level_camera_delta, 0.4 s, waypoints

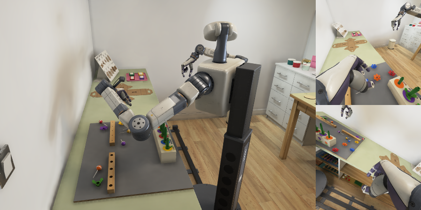R 230 530 1753, 3 98 -20, -99 0 -16, 17, tips 15 24 125, 15 70 125, 6 43 74, -10 40 66, -21 39 60. L -165 557 1282, 58 80 14, 12 9 -99, 18, tips 15 -24 125, 16 -70 126, 6 -44 74, -10 -40 66, -21 -39 60. Base. Camera 806, 0 41 91, 100 -1 0

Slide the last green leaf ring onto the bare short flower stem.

R500500500500500500501t500500500i500500500m500500500r500500500l500500499 L438515440500446496499t500500500i500500500m500500500r500499499l500500500 B500500500
